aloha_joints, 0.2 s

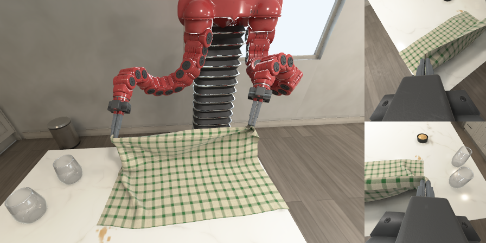R joints 39 13 23 25 67 -28 -13, 595 -554 171, 77 -13 -63, -17 -99 0, 2. L joints -10 12 29 36 73 -33 33, 600 -16 204, 63 -37 -69, -51 -86 -1, 2. Torso joints 760. Camera 1119 -306 582, -82 3 -57, 5 100 -2
[-0.179, 0.212, 0.505, 0.624, 1.269, -0.575, 0.584, 0.03, 0.676, 0.222, 0.396, 0.436, 1.167, -0.496, -0.234, 0.03, 0.760]

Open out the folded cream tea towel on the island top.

[-0.161, 0.194, 0.508, 0.626, 1.398, -0.589, 0.496, 0.00, 0.721, 0.191, 0.432, 0.470, 1.166, -0.522, -0.104, 0.00, 0.757]
